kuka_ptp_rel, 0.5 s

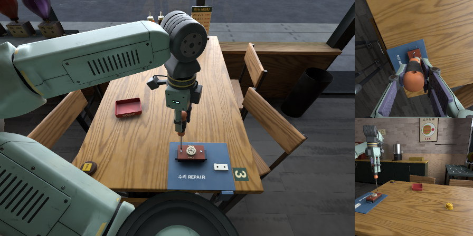R joints -72 111 67 132 59 91 -137, 540 -10 216, 0 0 -100, 95 -30 0, 31. Torso joints 602. Base. Head 0 50. Camera 233 0 597, 64 0 -77, 0 -100 0

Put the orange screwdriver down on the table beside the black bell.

PTP_REL {A1 -2.34, A2 -5.71, A3 -1.52, A4 -5.15, A5 -3.19, A6 9.59, A7 24.70}
GRIP(21.7)
